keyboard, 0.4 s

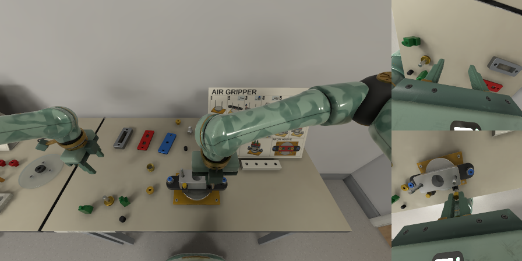R 48 435 196, 1 100 0, 100 -1 1, 12. L -361 490 286, 0 100 1, 0 -1 100, 59. Base. Head 0 48. Camera 592, 0 74 67, 100 0 0

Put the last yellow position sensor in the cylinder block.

R> a2 f10 x12
